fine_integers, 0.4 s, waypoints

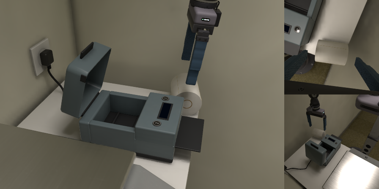R 341 431 127, -2 9 -100, 97 22 0, 128. Camera -331 383 467, 81 21 -55, 26 -96 2
34114,43124,12678,-19108,-24012,-897,12785

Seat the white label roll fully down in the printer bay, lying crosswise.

34215,43038,12498,-19170,-24045,-881,12785
